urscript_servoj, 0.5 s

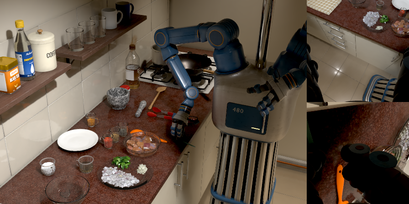R joints 107 81 10 123 -56 -49 -61, 162 -331 57, 69 -7 -72, 71 -6 70, 20, tips 0 -53 113, 15 -10 107, -15 -10 107. L joints -5 20 -16 142 95 41 -71, 389 67 446, 40 -75 -53, -87 -49 4, 115, tips 0 72 116, 15 -71 117, -15 -71 117. Torso joints 501. Camera 1872 283 1191, -81 -35 -47, -40 92 1
servoj([1.8716, 1.4076, 0.1805, 2.1468, -0.9837, -0.8500, -1.0730]) # right
rq_move(210) # right
set_thumb([0.000, -0.053, 0.113]) # right
set_index([0.015, -0.010, 0.107]) # right
set_middle([-0.015, -0.010, 0.107]) # right
servoj([-0.0807, 0.3427, -0.2817, 2.4779, 1.6507, 0.7174, -1.2371]) # left
rq_move(0) # left
set_thumb([0.000, 0.072, 0.116]) # left
set_index([0.015, -0.071, 0.117]) # left
set_middle([-0.015, -0.071, 0.117]) # left
set_torso([0.501])

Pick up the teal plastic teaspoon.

servoj([1.9548, 1.4409, 0.1574, 2.1902, -1.1116, -0.9162, -1.1117]) # right
rq_move(223) # right
set_thumb([0.000, -0.046, 0.119]) # right
servoj([-0.0812, 0.3382, -0.2818, 2.4796, 1.6479, 0.7165, -1.2339]) # left
